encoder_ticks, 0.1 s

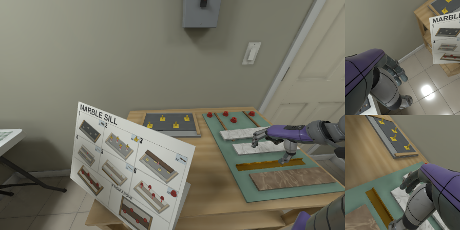R joints 114 146 -96 130 101 -46 -22, 202 -480 110, 0 1 -100, 100 0 0, 70, tips 15 4 124, 24 89 125, 6 89 125, -10 40 66. L joints 147 30 -75 39 87 -115 -17, 559 292 423, -37 21 -91, -79 44 42, 30, tips 15 -24 125, 23 -69 125, 6 -69 125, -10 -40 66. Torso joints 393. Base. Head -33 36. Camera 171 -48 467, 67 -44 -59, -55 -83 0
3349,3707,957,3530,3197,1528,1797,70,15,4,124,24,89,125,6,89,125,-10,40,66,3722,2386,1192,2487,3042,734,1853,30,15,-24,125,23,-69,125,6,-69,125,-10,-40,66,393,0,0,2048,1668,2461

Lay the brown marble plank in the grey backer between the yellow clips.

3349,3707,957,3530,3198,1527,1797,70,15,4,124,24,88,125,6,89,125,-10,40,66,3723,2386,1192,2488,3043,734,1854,30,15,-24,125,23,-69,125,6,-69,126,-10,-40,66,393,0,0,2041,1669,2461
